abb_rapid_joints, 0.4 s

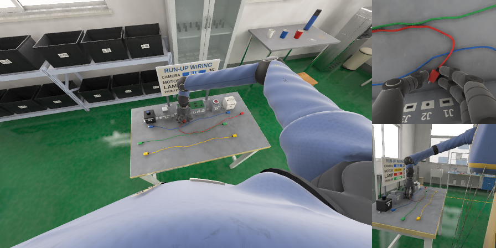R joints 75 23 -106 93 -69 -15 76, 697 -45 23, -1 0 -100, 11 99 0, 22, tips 0 -23 177, 15 21 178, -15 21 178. Torso joints 882. Camera 127 -11 883, 53 -5 -85, -9 -100 0
MoveAbsJ [74.9,23.2,-105.9,93.3,-69.1,-15.0,75.8], vmax, fine, tool0;
g_MoveTo 21.9;
Set_thumb [0.0,-23.3,176.5];
Set_index [15.2,21.3,178.0];
Set_middle [-15.2,21.1,177.9];
Set_torso [881.8];

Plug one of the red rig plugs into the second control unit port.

MoveAbsJ [74.7,23.2,-105.9,92.8,-68.8,-15.0,75.3], vmax, fine, tool0;
g_MoveTo 25.0;
Set_thumb [0.0,-24.3,176.5];
Set_index [15.2,22.2,178.0];
Set_middle [-15.2,23.9,178.0];
